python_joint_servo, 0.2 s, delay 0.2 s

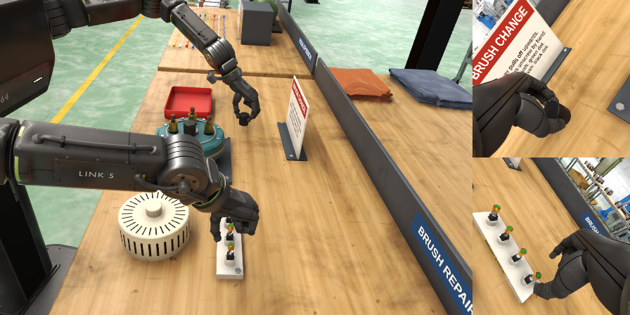R joints 97 38 -110 65 111 -42 -16, 675 -216 974, 0 0 -100, 81 58 0, 30, tips 13 10 105, 12 69 105, 5 37 62, -9 33 56, -18 33 50. L joints 104 54 -124 91 72 -37 44, 610 300 937, -1 0 -100, -99 10 1, 22, tips 12 -21 104, 20 -55 105, 4 -56 105, -8 -35 47, -18 -35 42. Torso joints 727. Base. Camera 731 -655 1435, -12 82 -56, 98 19 7
right.servo_j([1.686, 0.663, -1.918, 1.135, 1.939, -0.727, -0.277])
right.gripper.move(0.030)
right.move_thumb(0.013, 0.010, 0.105)
right.move_index(0.012, 0.069, 0.105)
right.move_middle(0.005, 0.037, 0.062)
right.move_ring(-0.009, 0.033, 0.056)
right.move_little(-0.018, 0.033, 0.050)
left.servo_j([1.823, 0.938, -2.164, 1.584, 1.259, -0.651, 0.761])
left.gripper.move(0.022)
left.move_thumb(0.012, -0.021, 0.104)
left.move_index(0.020, -0.055, 0.105)
left.move_middle(0.004, -0.056, 0.105)
left.move_ring(-0.008, -0.035, 0.047)
left.move_little(-0.018, -0.035, 0.042)
torso.move(0.727)
base.move(0.000, 0.000, 0.000)

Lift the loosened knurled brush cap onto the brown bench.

right.gripper.move(0.031)
right.move_thumb(0.012, 0.010, 0.105)
right.move_index(0.012, 0.070, 0.105)
right.move_little(-0.018, 0.033, 0.049)
left.servo_j([1.749, 0.932, -2.161, 1.544, 1.264, -0.558, 0.680])
left.gripper.move(0.009)
left.move_thumb(0.012, -0.020, 0.104)
left.move_index(0.020, -0.056, 0.105)
left.move_middle(0.004, -0.056, 0.106)
left.move_ring(-0.008, -0.034, 0.047)
